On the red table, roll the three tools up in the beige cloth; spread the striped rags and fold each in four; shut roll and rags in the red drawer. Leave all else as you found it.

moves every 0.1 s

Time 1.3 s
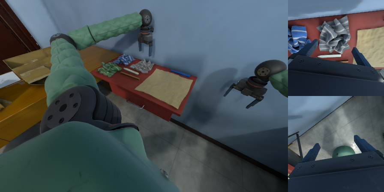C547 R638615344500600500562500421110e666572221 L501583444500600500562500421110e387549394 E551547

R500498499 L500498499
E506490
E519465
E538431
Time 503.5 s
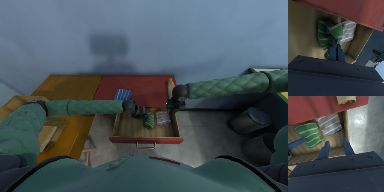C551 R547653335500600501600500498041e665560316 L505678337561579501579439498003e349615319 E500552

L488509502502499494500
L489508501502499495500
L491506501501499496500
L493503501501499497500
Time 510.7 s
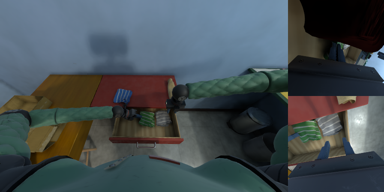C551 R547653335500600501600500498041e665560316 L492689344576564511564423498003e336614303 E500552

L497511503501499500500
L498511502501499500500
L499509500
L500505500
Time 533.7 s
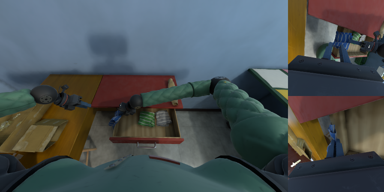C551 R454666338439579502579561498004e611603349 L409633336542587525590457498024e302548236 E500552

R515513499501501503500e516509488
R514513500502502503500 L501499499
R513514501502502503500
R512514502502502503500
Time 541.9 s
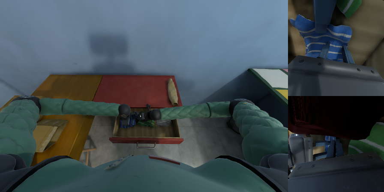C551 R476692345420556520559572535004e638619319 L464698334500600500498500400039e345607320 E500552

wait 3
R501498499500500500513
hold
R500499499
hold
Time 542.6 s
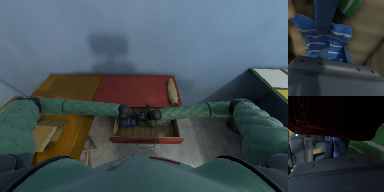C551 R476692345420556520559572535017e638619320 L464698334500600500498500400039e345607320 E500552

hold
hold
R501498499
R504496499499501500500
R507494499498502500500
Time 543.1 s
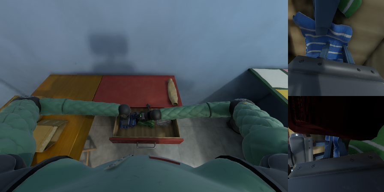C551 R477692345420556520560573534017e638619319 L464698334500600500498500400039e345607320 E500552

R511491499496502500500
R514489499495503500500
R515488500495504499500e510482505
R514488498495504498503e508482506 Le503499504
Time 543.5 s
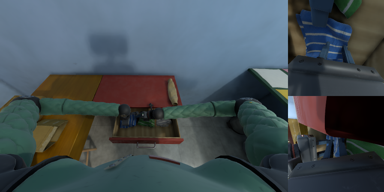C551 R482688344421558519561574527017e643614319 L464698334500600500498500400039e345607320 E500552

R514488498494504497500e508481506
R514488497494504496500
R514489497494504495500
R514489497494504495500
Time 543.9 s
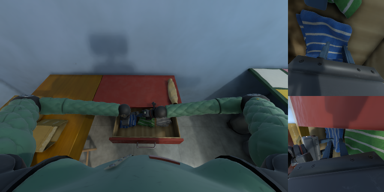C551 R488684344425564519566573517020e647607319 L464697334500600500498500400039e345606320 E500552

R514488496494504495500
R513488496494503495500
R513487496495503494500
R512487497497503494503
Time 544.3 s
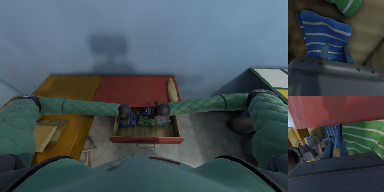C551 R493679343431571517572569507020e649600321 L464697334500600500498500400039e345606320 E500552

R512486495497502493500
R511486496497502493500
R510485496497502493500e500480510
R509486496497503494500e500482509
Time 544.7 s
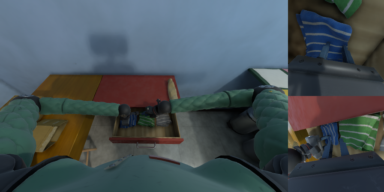C551 R498674341439578516579562502023e651594323 L464698334500600500498500400039e345606320 E500552

R507488496498502495500
R505492497499501496500
hold
hold
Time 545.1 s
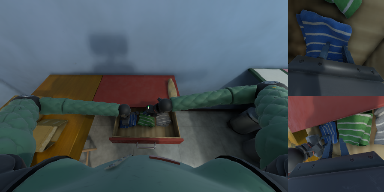C551 R500670340444581516582557499023e651590324 L464698334500600500498500400039e345606320 E500552

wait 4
R499500499
hold
hold
hold
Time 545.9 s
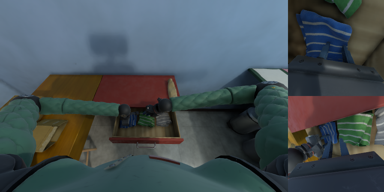C551 R500671340444581516582557499023e651590324 L464698334500600500498500400039e345606320 E500552

R502500497498501497504 L500495499
R505501495497503494508 L500489499
R507503492495504490500 L500481499
R509506490494505487506 L501476499
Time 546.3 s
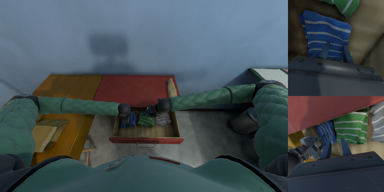C551 R502671338451586514586550494031e649590326 L464694333500600500498500400039e344605320 E500552

R509507489494506485500 L501473500500500498500
R509508488494507485503 L502474499500500495500
R509509488494507485500e479498519 L501475500500500493500
R509510488494506485503 L503475500500500492500
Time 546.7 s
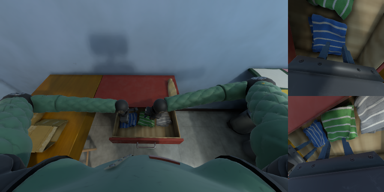C551 R505675334471595509593530481038e642590333 L465683334506600500498500400039e340600319 E500552

R508511489494506485500 L503475500500500491500
R507514489495506486500 L504473499500500490500
R506515491496506487500 L505471500500500488500
R506516492497505489500 L507471500500500486500e483486485
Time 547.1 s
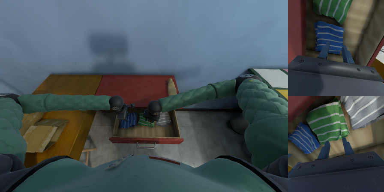C551 R509681330491600503595509471041e634592339 L467672334520598500498500400039e334595313 E500552

R504514494497504492500 L506476500500500487500e486487487
R503510496498503494500 L505482500500500490500
R502505498 L503490500
hold
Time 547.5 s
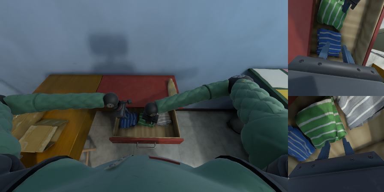C551 R510686328500600500594500467041e629595341 L468665334534594499498500400039e329591309 E500552

hold
L501499499
hold
R500502498500500498500
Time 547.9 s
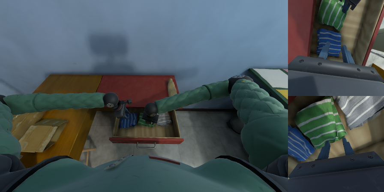C551 R510686328500600500594500467041e629595341 L468665334534594499498500400039e329591309 E500552

R499506497499500496500e488502507
R499510496498500494500e483503509
R499513497498500493500e481506509
R500515497498500494500e484508506
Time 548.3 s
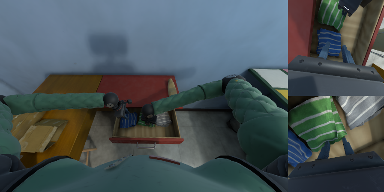C551 R509691327509600498594491467041e623596344 L468665334534594499498500400039e329591309 E500552

R501516497498500496500e488509503
R501513499499500498500
R501509499
R500504499
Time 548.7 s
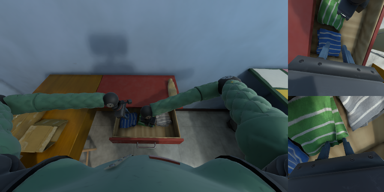C551 R509696327512599496594488467041e620599345 L468665334534594499498500400039e329591309 E500552

hold
hold
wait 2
R501500501501495503500
R501501501502491505497
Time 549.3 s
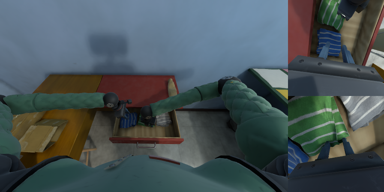C551 R509696327510599497595489470041e621599344 L468665334534594499498500400039e329591309 E500552

R501501501502490506500
R500500501501492506490
R499500500
R498500500500498501494
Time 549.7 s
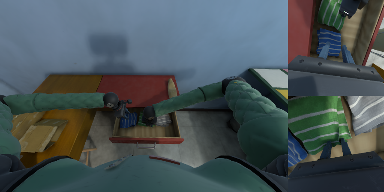C551 R509697328503600500598497480031e624598343 L468665334534594499498500400039e329591309 E500552

R496499499500499499500
R497499500500500497495
R497499500499501495500
R498499500499500494500e483498510
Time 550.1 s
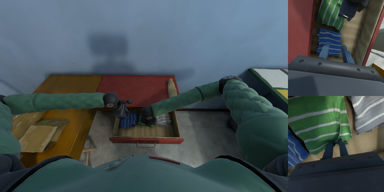C551 R507697328507600499598493480019e620599345 L468665334534594499498500400039e329591309 E500552

hold
R500499499
hold
hold
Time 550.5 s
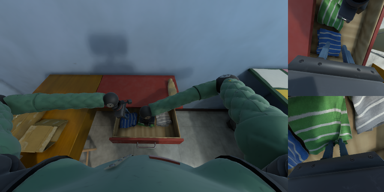C551 R507697328510599498598490481020e618598347 L468665334534594499498500400039e329591309 E500552

hold
hold
hold
R501500499
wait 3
R499499500500500498492
R497498500499500496490
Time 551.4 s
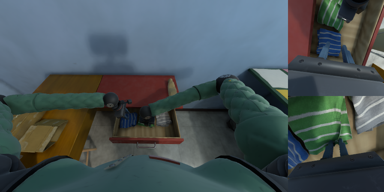C551 R507697328511599498598489481018e617598347 L468665334534594499498500400039e329591309 E500552

R497497500499500497491
R498496500500500499495
R500495500
hold
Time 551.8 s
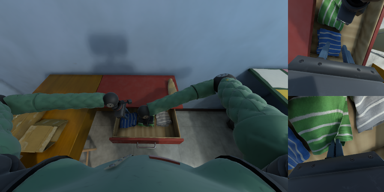C551 R506696328514599498597486481003e615598348 L469665334534594499498500400039e329591309 E500552

R501497499
hold
hold
hold
R501498499
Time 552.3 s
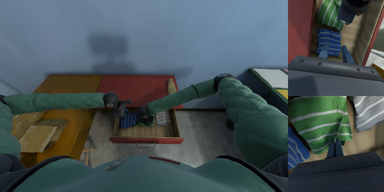C551 R506695328514599498597486481003e615598348 L468665334534594499498500400039e329591309 E500552

hold
R501497499
hold
hold
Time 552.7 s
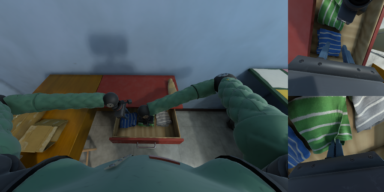C551 R506695328514599498597486481003e615597348 L468665334534594499498500400039e329591309 E500552

hold
R501497499500500501500
R502496499500499503500
R503494499501497505500
